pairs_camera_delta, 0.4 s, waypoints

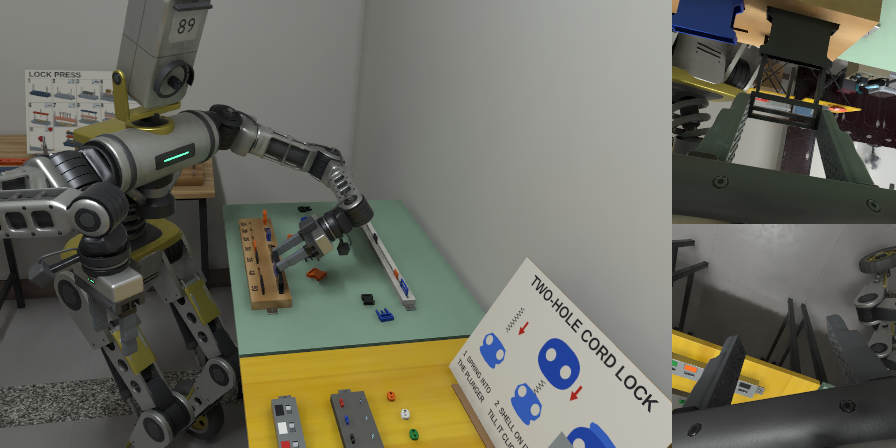R -334 166 877, -7 89 45, -76 -34 56, 70. L -128 78 1343, -85 52 5, 22 44 -87, 56. Base. Camera 790, 7 -89 -45

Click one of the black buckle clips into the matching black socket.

R: position x=+0 y=+0 z=+0 rotation rx=+0.0 ry=-0.1 rz=+0.1 | L: position x=+9 y=+5 z=+4 rotation rx=-2.1 ry=-4.2 rz=+8.3 grip=-10 | base forward=+0 left=+0 turn_left=+0.0
